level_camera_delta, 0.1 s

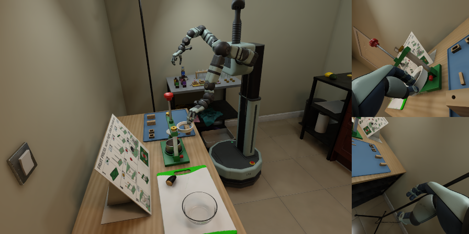R -16 375 1759, -3 99 -11, -91 -7 -41, 40, tips 12 13 104, 20 66 105, 6 66 105, -8 34 55. L 43 579 1068, -34 87 -36, 60 50 63, 1, tips 13 -34 105, 19 -48 105, 6 -48 106, -8 -36 47. Base. Camera 1529, -3 45 89, 100 7 0

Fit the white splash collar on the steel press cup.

R500500500500500500499t500500500i500500500m500501500r500500500 L512491447501507500499t502483493i499508497m499509495r500500500 B500500500
